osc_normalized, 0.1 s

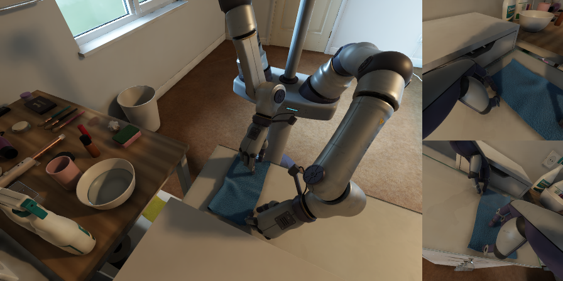R 481 63 756, 2 13 -99, 99 -15 0, 24, tips 15 18 137, 25 80 138, 5 36 98, -11 31 88. L 643 138 752, -29 -45 -84, -93 35 13, 0, tips 18 -36 134, 24 -64 134, 6 -35 94, -11 -29 83. Camera 924 191 1358, -56 -40 -73, -54 84 -5

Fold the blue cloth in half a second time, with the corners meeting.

[0.002, -0.005, 0.034, 0.000, 0.000, 0.000, 0.52, 0.003, 0.010, 0.005, 0.000, 0.000, 0.000, 0.000, 0.000, 0.000, 0.000, 0.000, 0.000, -0.010, -0.003, 0.035, 0.000, 0.000, 0.000, 0.64, 0.000, 0.000, 0.000, 0.000, 0.000, 0.000, 0.000, 0.000, 0.000, 0.000, 0.000, 0.000]
